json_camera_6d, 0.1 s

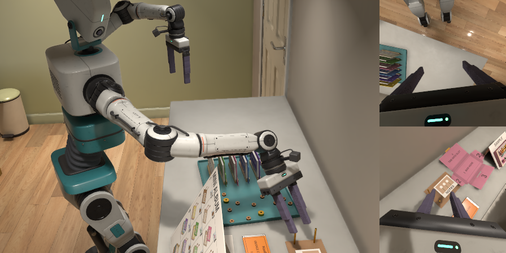R 315 281 1197, 39 92 -1, -79 33 -51, 47. L -43 -216 1750, 6 87 49, -46 -41 79, 128. Base. Camera 1761, -6 -87 -49
{"right": {"position": [0.315, 0.281, 1.197], "rotation": [0.465, -0.205, -0.861, -0.794, 0.334, -0.509], "gripper": 0.047}, "left": {"position": [-0.043, -0.216, 1.750], "rotation": [-0.885, 0.269, -0.379, -0.461, -0.409, 0.788], "gripper": 0.128}, "base": [0.000, 0.000, 0.000]}

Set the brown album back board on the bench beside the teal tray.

{"right": {"position": [0.315, 0.287, 1.200], "rotation": [0.466, -0.203, -0.862, -0.795, 0.331, -0.508], "gripper": 0.036}, "left": {"position": [-0.043, -0.216, 1.750], "rotation": [-0.885, 0.269, -0.379, -0.461, -0.409, 0.787], "gripper": 0.128}, "base": [0.000, 0.000, 0.000]}
